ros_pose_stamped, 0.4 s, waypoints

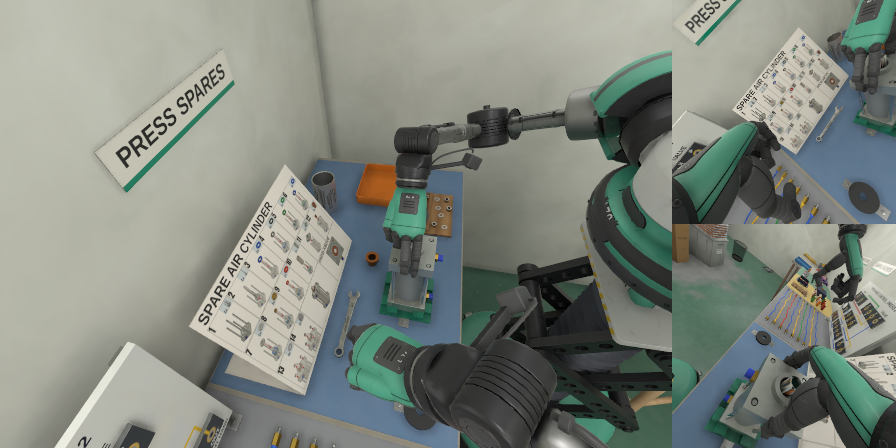R 428 53 189, -5 3 -100, 3 100 3, 83, tips 15 -2 126, 23 97 127, 6 95 126, -10 43 56, -22 42 51. L 439 322 265, 1 0 -100, -91 42 -1, 32, tips 16 -15 108, 16 -79 108, 6 -43 74, -10 -40 66, -21 -39 59. Base. Camera 426 465 729, 25 -63 -74, -96 -26 -10
right_pose: {position: {x: 0.4280, y: 0.0530, z: 0.1889}, orientation: {x: -0.014, y: -0.999, z: -0.016, w: 0.024}}
right_gripper: {position: 0.0829}
right_thumb: {thumb_x: 0.0148, thumb_y: -0.0021, thumb_z: 0.1256}
right_index: {index_x: 0.0233, index_y: 0.0965, index_z: 0.1268}
right_middle: {middle_x: 0.0059, middle_y: 0.0949, middle_z: 0.1257}
right_ring: {ring_x: -0.0101, ring_y: 0.0426, ring_z: 0.0558}
right_little: {little_x: -0.0221, little_y: 0.0423, little_z: 0.0509}
left_pose: {position: {x: 0.4394, y: 0.3221, z: 0.2655}, orientation: {x: -0.540, y: 0.841, z: -0.001, w: 0.004}}
left_gripper: {position: 0.0316}
left_thumb: {thumb_x: 0.0159, thumb_y: -0.0145, thumb_z: 0.1076}
left_index: {index_x: 0.0158, index_y: -0.0788, index_z: 0.1077}
left_middle: {middle_x: 0.0063, middle_y: -0.0435, middle_z: 0.0741}
left_ring: {ring_x: -0.0095, ring_y: -0.0399, ring_z: 0.0661}
left_little: {little_x: -0.0214, little_y: -0.0391, little_z: 0.0595}
base: {forward: 0.0000, left: 0.0000, turn_left: 0.000}

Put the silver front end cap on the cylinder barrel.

right_pose: {position: {x: 0.4277, y: 0.0530, z: 0.1759}, orientation: {x: -0.015, y: -0.999, z: -0.017, w: 0.024}}
right_gripper: {position: 0.0676}
right_thumb: {thumb_x: 0.0160, thumb_y: 0.0323, thumb_z: 0.1265}
right_index: {index_x: 0.0223, index_y: 0.0821, index_z: 0.1286}
right_middle: {middle_x: 0.0060, middle_y: 0.0716, middle_z: 0.1226}
right_ring: {ring_x: -0.0102, ring_y: 0.0428, ring_z: 0.0557}
right_little: {little_x: -0.0216, little_y: 0.0419, little_z: 0.0512}
left_pose: {position: {x: 0.4391, y: 0.3222, z: 0.2656}, orientation: {x: -0.540, y: 0.841, z: -0.001, w: 0.005}}
left_index: {index_x: 0.0155, index_y: -0.0789, index_z: 0.1077}
left_middle: {middle_x: 0.0063, middle_y: -0.0435, middle_z: 0.0742}
left_ring: {ring_x: -0.0096, ring_y: -0.0398, ring_z: 0.0661}
left_little: {little_x: -0.0212, little_y: -0.0391, little_z: 0.0595}
base: {forward: 0.0001, left: -0.0001, turn_left: 0.000}
